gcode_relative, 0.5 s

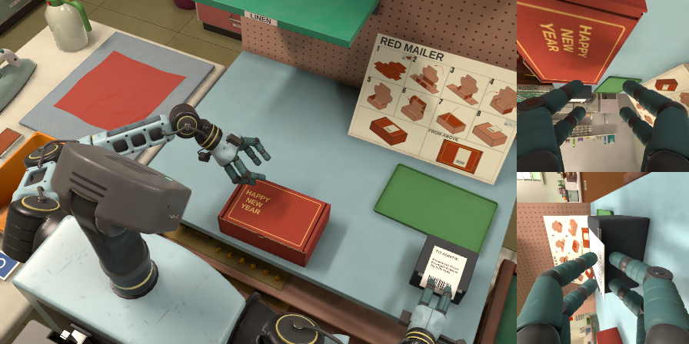R 456 -423 896, 97 -2 -25, -25 1 -97, 12, tips 19 -13 131, 19 15 131, -19 15 131, -19 -14 131. L 535 61 978, 23 -71 -67, 96 26 5, 44, tips 19 30 131, 19 -30 131, -19 -30 131, -19 29 131. Base. Camera -164 -336 2011, 53 30 -79, 46 -89 -3

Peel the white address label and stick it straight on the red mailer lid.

T1 G91 G1 X0.1 Y-0.4 Z-0.2 A0.0 B0.0 C0.0 S0.0
T1 M100 (thumb) 0.0 4.6 -0.8
T1 M100 (index) 0.0 -9.9 -0.9
T1 M100 (middle) 0.0 -8.1 0.0
T1 M100 (ring) 0.0 9.1 -0.9
T2 G91 G1 X9.1 Y-31.1 Z6.4 A17.8 B-2.7 C-2.2 S44.1
